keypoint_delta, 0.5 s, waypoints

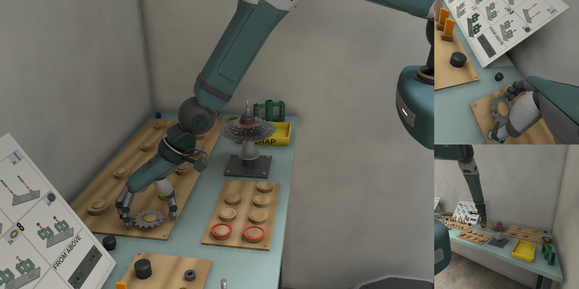R -167 515 731, -2 100 0, -98 -2 -19, 75, tips 15 2 125, 23 92 126, 7 92 126. Base. Camera 533, -2 44 90, 100 5 0

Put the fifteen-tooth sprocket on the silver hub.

R500500499486499498514500504t500505500i500490500m500494500 B500500500
